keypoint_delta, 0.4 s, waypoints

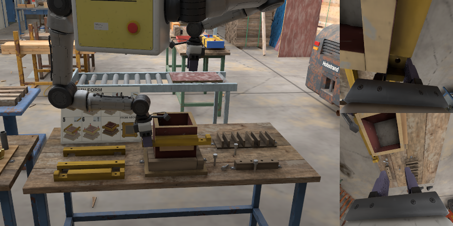R 107 376 1572, -5 100 0, -10 0 100, 40. L -86 666 1389, 14 99 1, 10 0 -99, 35. Camera 826, 1 36 93, 100 -2 0

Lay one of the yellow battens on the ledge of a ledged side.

R500500500 L501500501500500484497500512
